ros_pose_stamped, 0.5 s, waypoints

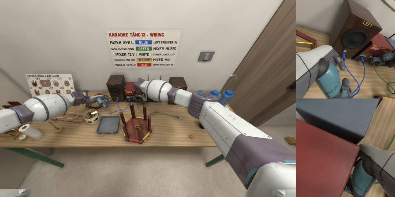R 794 109 43, 21 63 -75, 0 -77 -64, 0, tips 19 44 133, 27 69 137, 9 56 79. L 698 329 91, -21 -81 -54, -94 1 34, 15, tips 24 -33 133, 26 -83 135, 9 -55 93. Base. Head 0 45. Camera 119 0 743, 71 0 -71, 0 -100 0
right_pose: {position: {x: 0.7940, y: 0.1088, z: 0.0431}, orientation: {x: -0.934, y: 0.034, z: -0.100, w: 0.341}}
right_gripper: {position: 0.0000}
right_thumb: {thumb_x: 0.0192, thumb_y: 0.0439, thumb_z: 0.1328}
right_index: {index_x: 0.0269, index_y: 0.0686, index_z: 0.1367}
right_middle: {middle_x: 0.0086, middle_y: 0.0560, middle_z: 0.0787}
left_pose: {position: {x: 0.6979, y: 0.3286, z: 0.0906}, orientation: {x: 0.672, y: -0.565, z: 0.208, w: 0.431}}
left_gripper: {position: 0.0149}
left_thumb: {thumb_x: 0.0236, thumb_y: -0.0335, thumb_z: 0.1332}
left_index: {index_x: 0.0255, index_y: -0.0828, index_z: 0.1354}
left_middle: {middle_x: 0.0089, middle_y: -0.0546, middle_z: 0.0929}
base: {forward: 0.0000, left: 0.0000, turn_left: 0.000}
head: {pan: -0.001, tilt: 0.784}

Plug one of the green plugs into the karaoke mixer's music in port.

right_pose: {position: {x: 0.7887, y: 0.1077, z: 0.0413}, orientation: {x: -0.934, y: 0.035, z: -0.099, w: 0.341}}
right_thumb: {thumb_x: 0.0238, thumb_y: 0.0489, thumb_z: 0.1311}
right_index: {index_x: 0.0283, index_y: 0.0621, index_z: 0.1326}
right_middle: {middle_x: 0.0086, middle_y: 0.0559, middle_z: 0.0787}
left_pose: {position: {x: 0.6988, y: 0.3285, z: 0.0896}, orientation: {x: 0.672, y: -0.565, z: 0.207, w: 0.432}}
left_thumb: {thumb_x: 0.0239, thumb_y: -0.0330, thumb_z: 0.1327}
left_index: {index_x: 0.0259, index_y: -0.0826, index_z: 0.1352}
left_middle: {middle_x: 0.0089, middle_y: -0.0547, middle_z: 0.0926}
base: {forward: -0.0001, left: 0.0000, turn_left: 0.000}
head: {pan: -0.002, tilt: 0.784}
